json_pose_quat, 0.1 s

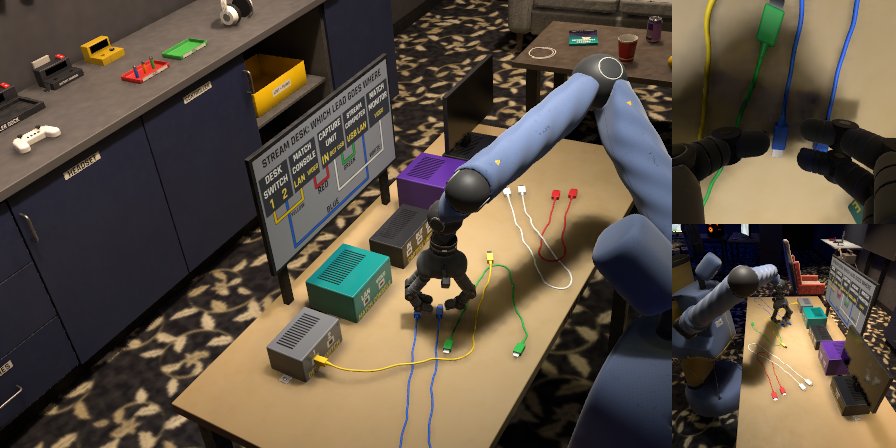R 565 76 833, 10 6 -99, 66 74 11, 25, tips 0 -24 158, 15 23 160, -15 23 160. Base. Camera -437 959 2022, 69 -44 -57, -61 -78 -13
{"arm": {"position": [0.565, 0.076, 0.833], "rotation": [0.035, 0.357, 0.932, 0.043], "gripper": 0.025, "thumb": [0.000, -0.024, 0.158], "index": [0.015, 0.023, 0.160], "middle": [-0.015, 0.023, 0.160]}, "base": [0.000, 0.000, 0.000]}

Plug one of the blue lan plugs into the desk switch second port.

{"arm": {"position": [0.563, 0.078, 0.813], "thumb": [0.000, -0.025, 0.159], "index": [0.015, 0.024, 0.160], "middle": [-0.015, 0.024, 0.160]}}
